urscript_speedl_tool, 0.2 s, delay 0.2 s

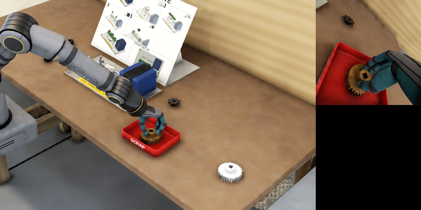R 4 1024 1283, 0 100 0, 93 0 37, 22, tips 13 21 104, 20 56 105, 5 55 105. Base. Camera 1058, 1 58 81, 100 -2 0

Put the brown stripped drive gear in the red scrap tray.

speedl(in_tool([0.000, 0.004, -0.038, 0.00, 0.00, 0.00]), a=5)
rq_move(163)
set_thumb([0.000, -0.021, 0.001])
set_index([0.000, 0.023, 0.001])
set_middle([0.000, 0.025, 0.001])
set_base([0.000, 0.000, 0.00])
